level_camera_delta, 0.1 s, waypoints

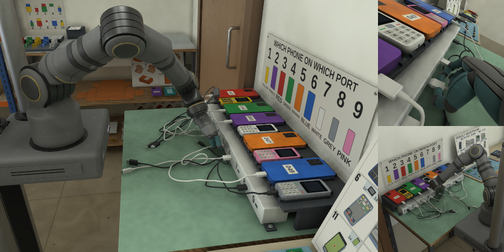R 96 485 786, 39 92 7, 14 2 -99, 4, tips 13 27 90, 17 50 93, 5 37 53. Base. Camera 502, 1 46 89, 100 -1 0

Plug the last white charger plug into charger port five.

R504500502500500500496t506523487i503478481m500500500 B500500500
